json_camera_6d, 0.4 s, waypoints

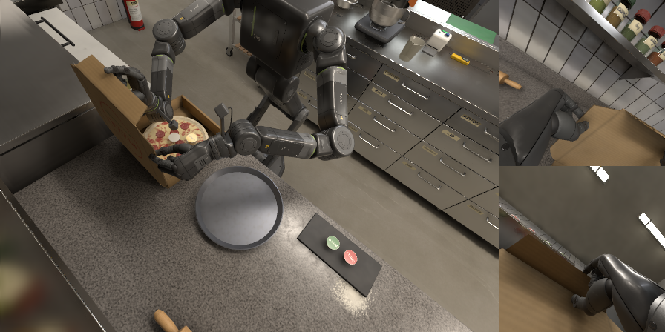R -353 -205 585, -54 24 -81, 44 -73 -52, 24, tips 15 24 124, 15 82 125, 7 44 72, -10 41 61, -21 39 57. L -229 -25 573, -94 -15 30, 29 -80 53, 0, tips 15 -40 124, 17 -52 125, 6 -45 63, -10 -42 56, -22 -42 51. Base. Camera 765, 12 -51 -85
{"right": {"position": [-0.353, -0.205, 0.585], "rotation": [0.719, 0.635, -0.284, 0.444, -0.733, -0.515], "gripper": 0.024, "thumb": [0.015, 0.024, 0.124], "index": [0.015, 0.082, 0.125], "middle": [0.007, 0.044, 0.072], "ring": [-0.010, 0.041, 0.061], "little": [-0.021, 0.039, 0.057]}, "left": {"position": [-0.229, -0.025, 0.573], "rotation": [-0.160, -0.584, -0.796, 0.290, -0.799, 0.527], "gripper": 0.000, "thumb": [0.015, -0.040, 0.124], "index": [0.017, -0.052, 0.125], "middle": [0.006, -0.045, 0.063], "ring": [-0.010, -0.042, 0.056], "little": [-0.022, -0.042, 0.051]}, "base": [0.000, 0.000, 0.000]}

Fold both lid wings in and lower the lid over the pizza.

{"right": {"position": [-0.344, -0.213, 0.589], "rotation": [0.712, 0.639, -0.291, 0.347, -0.681, -0.645], "gripper": 0.000, "thumb": [0.018, 0.050, 0.116], "index": [0.017, 0.055, 0.120], "middle": [0.007, 0.044, 0.071], "ring": [-0.010, 0.041, 0.061], "little": [-0.020, 0.040, 0.056]}, "left": {"position": [-0.229, -0.025, 0.573], "rotation": [-0.161, -0.583, -0.797, 0.288, -0.800, 0.527], "gripper": 0.000, "thumb": [0.019, -0.069, 0.110], "index": [0.022, -0.024, 0.110], "middle": [0.006, -0.045, 0.063], "ring": [-0.010, -0.042, 0.056], "little": [-0.022, -0.042, 0.051]}, "base": [0.000, 0.000, 0.000]}
